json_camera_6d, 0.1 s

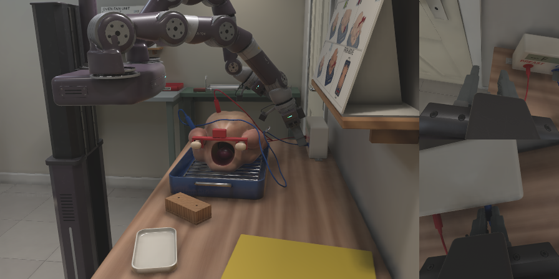R 315 7 1347, 43 88 19, -15 27 -95, 11. L 273 -152 1524, 81 58 10, -13 35 -93, 34. Base. Camera 1283, -2 -96 -27
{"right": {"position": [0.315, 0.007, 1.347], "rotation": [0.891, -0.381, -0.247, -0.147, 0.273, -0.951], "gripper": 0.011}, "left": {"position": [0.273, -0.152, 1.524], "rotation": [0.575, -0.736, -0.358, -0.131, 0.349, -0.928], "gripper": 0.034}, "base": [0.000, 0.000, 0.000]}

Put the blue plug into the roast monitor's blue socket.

{"right": {"position": [0.321, 0.006, 1.345], "rotation": [0.879, -0.405, -0.252, -0.147, 0.273, -0.951], "gripper": 0.000}, "left": {"position": [0.275, -0.151, 1.524], "rotation": [0.576, -0.735, -0.358, -0.131, 0.349, -0.928], "gripper": 0.034}, "base": [0.000, 0.000, 0.000]}
